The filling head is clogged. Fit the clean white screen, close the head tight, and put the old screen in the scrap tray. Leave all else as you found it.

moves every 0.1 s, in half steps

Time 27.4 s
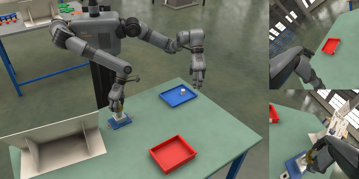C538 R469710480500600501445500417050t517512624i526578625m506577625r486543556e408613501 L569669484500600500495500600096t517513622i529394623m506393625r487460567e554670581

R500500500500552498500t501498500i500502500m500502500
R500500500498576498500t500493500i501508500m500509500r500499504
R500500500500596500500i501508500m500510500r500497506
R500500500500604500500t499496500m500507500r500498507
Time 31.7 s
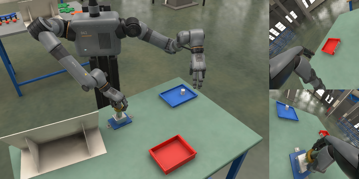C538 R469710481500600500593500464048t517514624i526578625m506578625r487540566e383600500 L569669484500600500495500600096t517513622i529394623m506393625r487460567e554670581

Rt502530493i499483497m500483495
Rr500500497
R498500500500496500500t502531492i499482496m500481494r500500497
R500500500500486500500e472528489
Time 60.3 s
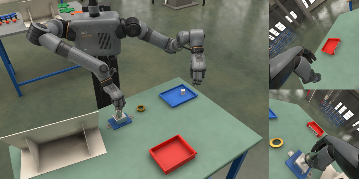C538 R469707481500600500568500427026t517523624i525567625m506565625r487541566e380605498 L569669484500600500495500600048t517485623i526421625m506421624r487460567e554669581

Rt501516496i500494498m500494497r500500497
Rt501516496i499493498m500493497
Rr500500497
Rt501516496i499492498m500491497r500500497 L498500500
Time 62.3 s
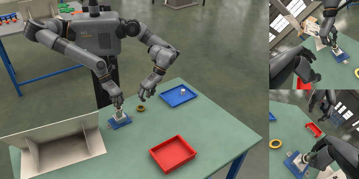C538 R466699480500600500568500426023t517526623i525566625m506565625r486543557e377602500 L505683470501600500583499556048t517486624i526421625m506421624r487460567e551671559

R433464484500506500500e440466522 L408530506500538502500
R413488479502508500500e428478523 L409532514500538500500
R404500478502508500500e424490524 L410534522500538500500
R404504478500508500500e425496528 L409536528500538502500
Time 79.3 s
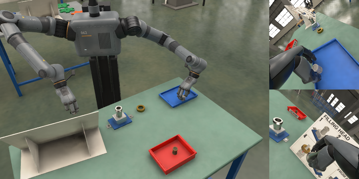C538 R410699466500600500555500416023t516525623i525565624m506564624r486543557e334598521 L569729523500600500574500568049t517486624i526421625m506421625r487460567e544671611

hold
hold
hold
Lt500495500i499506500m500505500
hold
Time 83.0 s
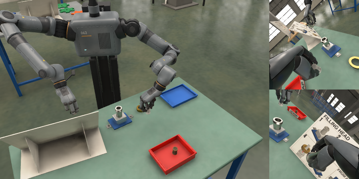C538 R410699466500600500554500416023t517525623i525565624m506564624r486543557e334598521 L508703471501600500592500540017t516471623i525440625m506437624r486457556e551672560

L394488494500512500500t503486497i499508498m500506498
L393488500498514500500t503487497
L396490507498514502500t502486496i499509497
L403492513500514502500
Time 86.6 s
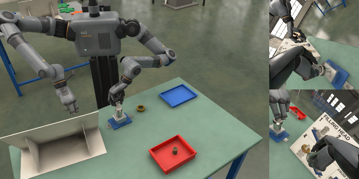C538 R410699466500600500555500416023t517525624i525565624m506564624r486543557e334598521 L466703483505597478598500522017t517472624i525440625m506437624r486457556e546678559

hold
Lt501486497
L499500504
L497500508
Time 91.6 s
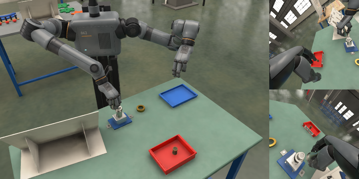C538 R464699474500600500568500427023t517525623i525565624m506564624r486543557e373601500 L550656487500600500541500591044t517484624i526423625m506423624r487460567e558662578

L552488542500478500500
L536492530500484500500
L518496516
L504498503502498498500
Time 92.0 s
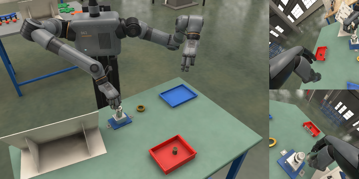C538 R464699474500600500568500427023t517525623i525565624m506564624r486543557e373601500 L559654494500600499530501596044t517484624i526423625m506423624r487460567e557664582

hold
hold
R507500509
R514500518
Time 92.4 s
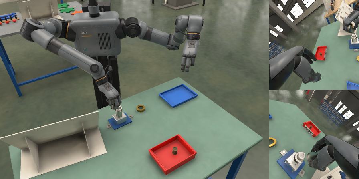C538 R464699474500600500568500427023t517525623i525565624m506564624r486543557e374601500 L559654494500600500529500596044t517484624i526423625m506423624r487460567e557663582

R517502524
R519502524
R517506522
R512510517 L498500500
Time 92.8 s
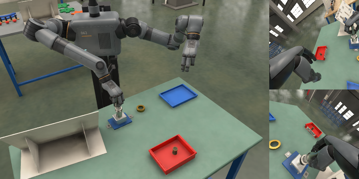C538 R468700479499600500568500427023t517525623i525565624m506564624r486543557e378601500 L559654494500600500530500596044t517484624i526423625m506423624r487460567e557663582

R505508509
hold
hold
R500498500
hold
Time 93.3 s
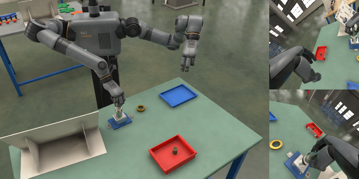C538 R469701480500600500568500427023t517525623i525565624m506564624r486543557e379602500 L559654494500600500530500596044t517484624i526423625m506423624r487460567e557663582

R500504500
R500508500
R498510500
R498510500
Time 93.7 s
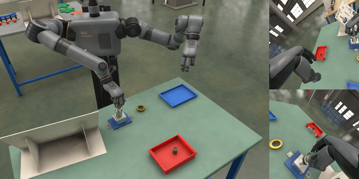C538 R469703480499600500568500427023t517525623i525565624m506564624r486543557e379603499 L559654494500600500530500596044t517484624i526423625m506423624r487460567e557663582

R500512500
R500512500
R500510500
R500510500
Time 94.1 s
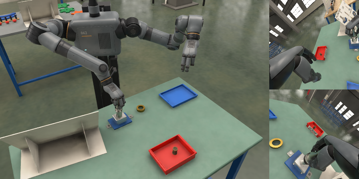C538 R469706480499600500568500427023t517525623i525565624m506564624r486543557e380604499 L559654494500600500530500596044t517484624i526423625m506423624r487460567e557663582

R500510500
R498510500
R500510500
R500498500
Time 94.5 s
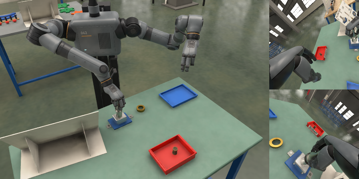C538 R469707480500600500568500427023t516525623i525565624m506564624r486543557e380606498 L558654494501600500530500596044t517484624i526423625m506423624r487460567e557663582

hold
hold
R500500500
hold
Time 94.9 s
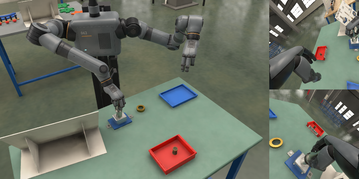C538 R469707480500600500568500427023t516525623i525565624m506564624r486543557e380606498 L559654494500600500530500596044t517484624i526423625m506423624r487460567e557663582

hold
Rt501515497i500493499m500492497
Rt500506499i500497499m500497499
Rt500499500i500501500m500501500
hold
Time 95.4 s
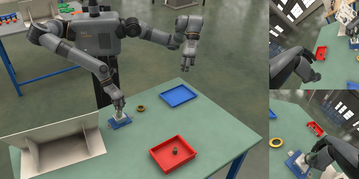C538 R469707480500600500568500427026t516523624i525566624m506565624r486543557e380606498 L559654494500600500530500596044t517484624i526423625m506423624r487460567e557663582

Rt500499500i500502500m500502500
Rt500498500i500502500m500502500
Rt500496500i500505500m500505500
Rt500491500i501510500m500512500r500499505
Rt500487500i501515500m500516500r500497506
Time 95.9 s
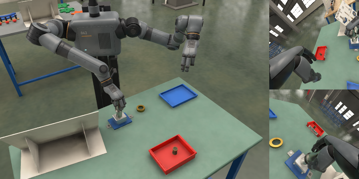C538 R469707480500600500568500427042t516517624i526574624m506574625r487542559e380606498 L559654494500600500530500596044t517484624i526423625m506423624r487460567e557663582

Rt500484500i502517500m500518500r500498507
Rt500489500i501513500m500513500r500499505
Rr500500504
hold
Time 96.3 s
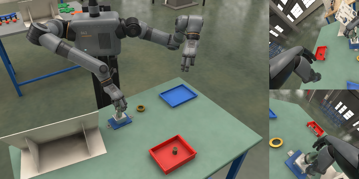C538 R469707480500600500568500427070t516503624i527590625m506590625r487540566e380606498 L559654494500600500530500596044t517484624i526423625m506423624r487460567e557663582

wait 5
R500498500
R500486500
R500466500
R498442502
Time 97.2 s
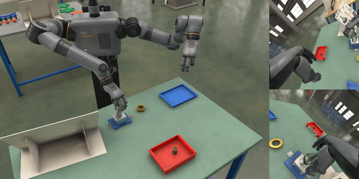C538 R469703480500600500568500427071t516503624i527590625m506590625r487540566e379603499 L559654494500600500530500596044t517484624i526423625m506423624r487460567e557663582

R501424504
R518428516
R538448529
R556492543
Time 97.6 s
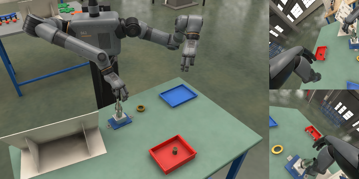C538 R473689484500600500568500427071t516503624i527590624m506590625r487540566e379596502 L558654494501600500530500596044t517484624i526423625m506423624r487460567e557663582

R567534548
R569560548
R562570546500500498500
R556576543
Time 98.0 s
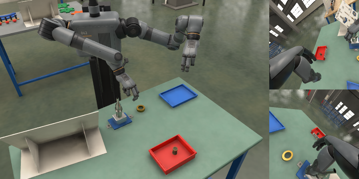C538 R485698493499600500568501427071t516503624i527590624m506590625r487540566e396602501 L559654494500600500530500596044t517484624i526423625m506423624r487460567e557663582

R552578542
R547578538
R543576533
R533560524
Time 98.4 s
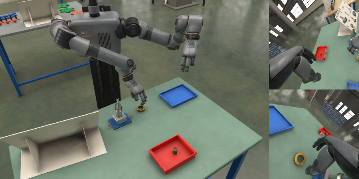C538 R497715502500600500568501427071t516503624i528590624m506590625r487540566e411615502 L559654494501600500530500596044t517484624i526423625m506423624r487460567e557663582

R522540515
R509522509
R502510504
hold
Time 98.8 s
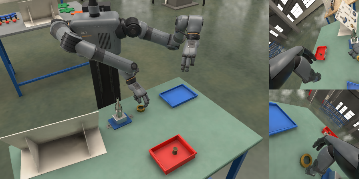C538 R501723505500600500568500427071t516503624i527590624m506590625r487540566e415620503 L559654494501600500530500596044t517484624i526423625m506423624r487460567e557663582

hold
R500500500
hold
R500500500
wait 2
R500512500
R500526500
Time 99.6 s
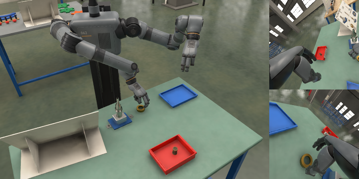C538 R501724505500600500568500427071t516503624i527590624m506590625r487540566e416621503 L559654494500600500530500596044t517484624i526423625m506423624r487460567e557663582

R500540500
R500546500e506538501
R500544502e496548497
R500532500e489546495
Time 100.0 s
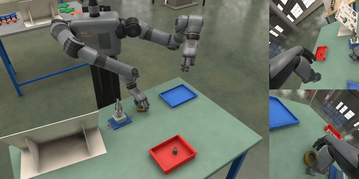C538 R501733505500600500568500427071t516503624i527590624m506590625r487540566e417629504 L559654494500600500530500596044t517484624i526423625m506423624r487460567e557663582

R500518500e492530497
hold
hold
R500498500
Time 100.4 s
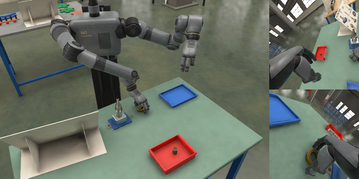C538 R501735505500600500568500427071t516503624i527590624m506590625r487540566e415633503 L559654494500600500530500596044t517484624i526423625m506423624r487460567e557663582

Rt501502500i500496500m500497500
Rt501504500i499494500m500495500
Rt500504500m500495500
Rt500504500i499494500m500495500
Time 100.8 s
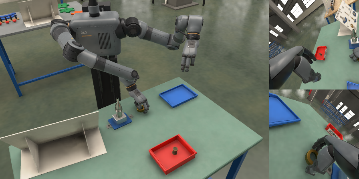C538 R501735505500600500568500427064t517506624i527585624m506587625r487540566e415633503 L559654494500600500530500596044t517484624i526423625m506423624r487460567e557663582

Rt500504500i499495500m500495500
Rt500504500i499495500m500495500
Rt500504500i500495500m500495500
Rt500504500i500495500m500495500
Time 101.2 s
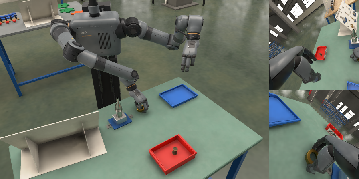C538 R501735505500600500568500427053t517510624i526579625m506580625r487540566e415633503 L559654494500600500530500596044t517484624i526423625m506423624r487460567e557663582

Rt500499500i500495500m500495500
Rt500499500i500500501m500495500
Ri500501500m500495500
Rt501513499i500495499m500496499r500500499
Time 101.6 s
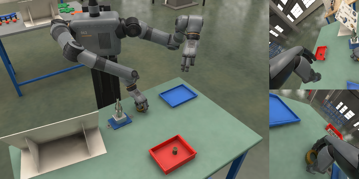C538 R501735505500600500568500427050t517509624i526577625m506575625r487540566e415633503 L559654494500600500530500596044t517484624i526423625m506423624r487460567e557663582

Rt502526496i499489498m500492497r500500497
Rt502534493i499485497m500487495e496506499
R500496500i499485497m500486495r500500497e489512495
R500482500t503533492i499482496m500483495r500500497e483510492
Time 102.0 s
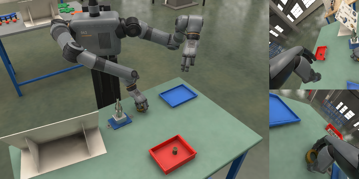C538 R501735505500600500568500427046t516513623i526576625m506575624r487540564e414634503 L559654494500600500530500596044t517484624i526423625m506423624r487460567e557663582

R498464500e485490492
R491442495500502500500r500500497e480464488
R485424490500504500500e474454485
R475412481500508500500r500501497
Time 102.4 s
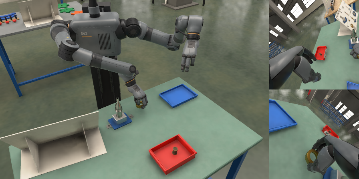C538 R500724504500600500567500426045t516514623i526575625m506575625r487540560e409628500 L559654494500600500530500596044t517484624i526423625m506423624r487460567e558664582

R466410474500510502500
R460412473500512502500
R460412471500514500500r500501499
R458414469500514500500
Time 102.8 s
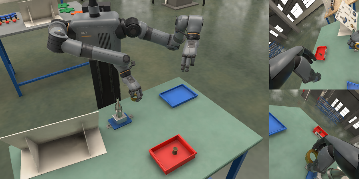C538 R492704498500600500560499420045t516514623i526575625m506575625r487541558e399615498 L559654494500600500530500596044t517484624i526423625m506423624r487460567e557663582

R455416465500514500500
R451418462500516502500
R444426461502516502500
R438440454502518500500
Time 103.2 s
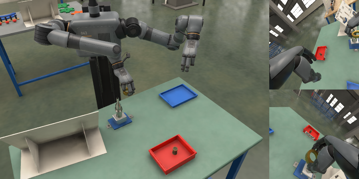C538 R481687490500600500551500414045t516514623i526575625m506575625r487542557e386605499 L559654494500600500530500596044t517484624i526423625m506423624r487460567e557663582

R433460450500520500500
R444508459500518502500
R464556472500512502500
R484580484
